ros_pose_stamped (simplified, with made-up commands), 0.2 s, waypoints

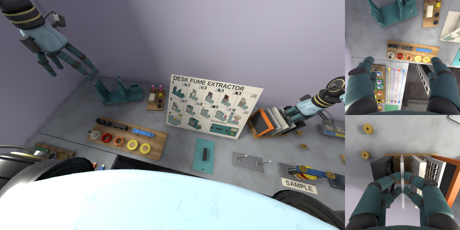R 481 -544 133, 0 0 -100, -25 97 0, 0, tips 19 -8 130, 19 8 131, -19 8 131, -19 -8 131. L 396 386 384, 0 0 -100, 0 -100 0, 112, tips 19 66 131, 19 -66 131, -19 -66 131, -19 66 131. Base. Head 8 60. Camera 120 9 645, 50 7 -86, 14 -99 0
right_pose: {position: {x: 0.4807, y: -0.5437, z: 0.1326}, orientation: {x: -0.126, y: 0.992, z: 0.000, w: 0.001}}
right_gripper: {position: 0.0000}
right_thumb: {thumb_x: 0.0186, thumb_y: -0.0082, thumb_z: 0.1303}
right_index: {index_x: 0.0186, index_y: 0.0079, index_z: 0.1309}
right_middle: {middle_x: -0.0186, middle_y: 0.0084, middle_z: 0.1307}
right_ring: {ring_x: -0.0186, ring_y: -0.0078, ring_z: 0.1308}
left_pose: {position: {x: 0.3957, y: 0.3864, z: 0.3844}, orientation: {x: 1.000, y: 0.000, z: -0.001, w: 0.000}}
left_gripper: {position: 0.1117}
left_thumb: {thumb_x: 0.0186, thumb_y: 0.0661, thumb_z: 0.1311}
left_index: {index_x: 0.0186, index_y: -0.0661, index_z: 0.1310}
left_middle: {middle_x: -0.0186, middle_y: -0.0661, middle_z: 0.1310}
left_ring: {ring_x: -0.0186, ring_y: 0.0661, ring_z: 0.1310}
base: {forward: 0.0000, left: 0.0000, turn_left: 0.000}
head: {pan: 0.140, tilt: 1.039}

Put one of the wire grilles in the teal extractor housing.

right_pose: {position: {x: 0.4809, y: -0.5441, z: 0.1335}, orientation: {x: -0.126, y: 0.992, z: 0.000, w: 0.001}}
right_gripper: {position: 0.0001}
right_thumb: {thumb_x: 0.0186, thumb_y: 0.0061, thumb_z: 0.1234}
right_index: {index_x: 0.0186, index_y: -0.0150, index_z: 0.1177}
right_middle: {middle_x: -0.0186, middle_y: -0.0145, middle_z: 0.1182}
right_ring: {ring_x: -0.0186, ring_y: 0.0154, ring_z: 0.1183}
left_pose: {position: {x: 0.3952, y: 0.3866, z: 0.3845}, orientation: {x: 1.000, y: 0.001, z: 0.000, w: 0.000}}
base: {forward: -0.0003, left: 0.0000, turn_left: 0.000}
